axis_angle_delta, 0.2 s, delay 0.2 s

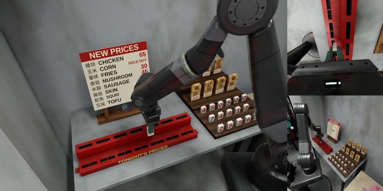R 247 419 90, 0 -1 -100, 93 36 0, 11. Base. Camera -294 399 685, 79 5 -61, 3 -100 -5

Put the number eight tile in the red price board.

position: -4.0 9.7 -1.1; rotation: 0.91 0.41 0.03 0.4; gripper: 0.0
base: 0.0 0.0 0.0
